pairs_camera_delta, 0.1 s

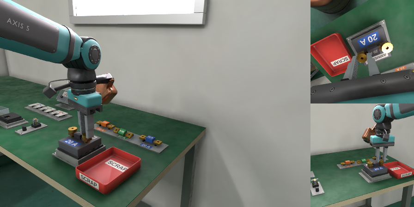R -200 83 607, -3 95 31, -72 -24 66, 24. Camera 359, 4 -95 -31

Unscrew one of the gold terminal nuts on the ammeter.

position x=-1 y=+0 z=-1 rotation rx=+0.9 ry=-31.1 rz=-9.5 grip=-24
